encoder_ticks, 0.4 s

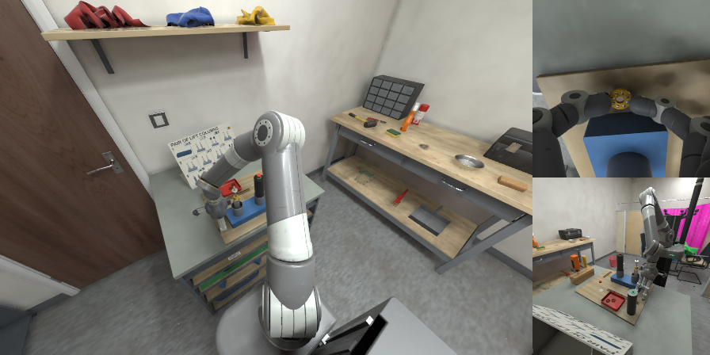R joints 37 41 43 115 -56 48 33, 545 -13 886, 0 0 -100, 98 -22 0, 18, tips 0 -23 158, 30 108 169, 0 19 160, -30 112 167. Torso joints 782. Camera 7 107 1657, 59 -44 -68, -60 -80 0
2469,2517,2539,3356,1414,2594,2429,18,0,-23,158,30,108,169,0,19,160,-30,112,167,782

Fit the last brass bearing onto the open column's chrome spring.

2580,2400,2648,3413,1490,2657,2340,2,0,-19,156,30,101,173,0,13,158,-30,111,168,782
